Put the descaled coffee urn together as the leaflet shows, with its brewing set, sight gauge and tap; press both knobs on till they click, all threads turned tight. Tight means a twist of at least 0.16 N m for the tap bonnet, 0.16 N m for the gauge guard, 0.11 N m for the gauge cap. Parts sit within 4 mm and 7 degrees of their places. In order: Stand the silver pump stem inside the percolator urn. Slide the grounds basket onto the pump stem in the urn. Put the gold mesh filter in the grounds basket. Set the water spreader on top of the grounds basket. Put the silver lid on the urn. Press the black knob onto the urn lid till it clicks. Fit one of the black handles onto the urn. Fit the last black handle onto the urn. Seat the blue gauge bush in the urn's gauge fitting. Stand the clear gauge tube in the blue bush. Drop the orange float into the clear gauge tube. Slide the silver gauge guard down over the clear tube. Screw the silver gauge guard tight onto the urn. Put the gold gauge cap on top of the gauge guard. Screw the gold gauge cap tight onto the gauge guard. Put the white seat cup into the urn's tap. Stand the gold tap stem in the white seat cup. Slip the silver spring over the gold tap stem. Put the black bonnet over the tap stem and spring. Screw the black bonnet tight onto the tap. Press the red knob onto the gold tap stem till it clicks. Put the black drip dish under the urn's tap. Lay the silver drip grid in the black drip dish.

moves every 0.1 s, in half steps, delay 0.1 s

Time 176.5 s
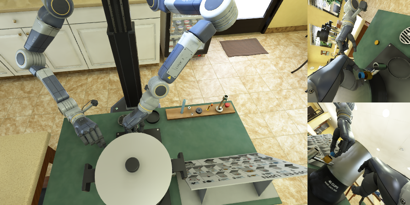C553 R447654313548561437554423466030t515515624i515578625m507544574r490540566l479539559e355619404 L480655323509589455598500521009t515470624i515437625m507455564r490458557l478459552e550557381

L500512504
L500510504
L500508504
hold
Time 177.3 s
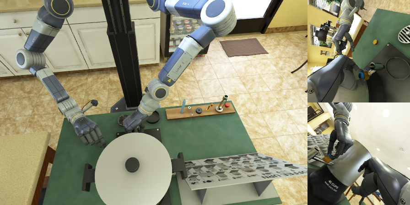C553 R447654313548561437554423466030t515515624i515578625m507544574r490540566l479539559e355619404 L480658323509589455598500521009t515470624i515437625m507455564r490458557l478459552e551561382

Lt500499500i500501500
Lt500502500i500499500
Lt500503500i500497500
Lt500504500i500496500
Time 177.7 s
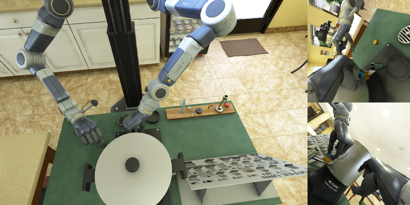C553 R447654313548561437554423466030t515515624i515578625m507544574r490540566l479539559e355619404 L480658323509589455598500521012t515472624i515436625m507455564r490458557l478459552e551561382

Lt500505500i500494500m500500502r500500502l500500502
Li500495500m500501505l500501504
Lm500500506r500502506
Lm500500506r500501505l501502504
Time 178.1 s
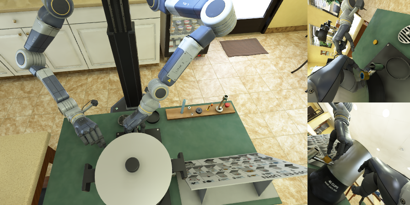C553 R447654313548561437554423466030t515515624i515578625m507544574r490540566l479539559e355619404 L480658323509589455598500521019t515477624i515430625m507456568r490458559l478459555e551561382

Lm500501505r500499503
Lr500500502l501501503
Lr500500502
Lr500501502
Lm500500501
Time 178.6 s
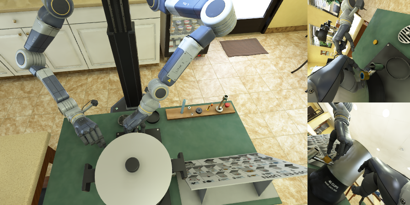C553 R447654313548561437554423466030t515515624i515578625m507544574r490540566l479539559e355619404 L480658323509589455598500521019t514477624i515429625m507457573r490459565l479461560e551561382

hold
L500496502
L502492504
L501492506
Le498496500
